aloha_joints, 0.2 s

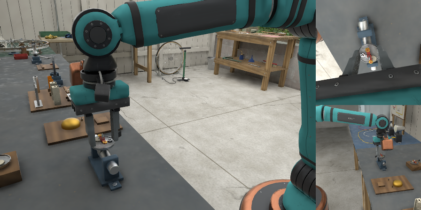R joints -48 15 84 0 81 79, 558 561 93, 0 0 -100, 51 86 0, 40. Camera 230 903 356, 46 -81 -37, -87 -50 2
[-0.846, 0.263, 1.468, -0.001, 1.411, 1.376, 0.37]

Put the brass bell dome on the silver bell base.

[-0.846, 0.259, 1.448, -0.001, 1.434, 1.376, 0.37]
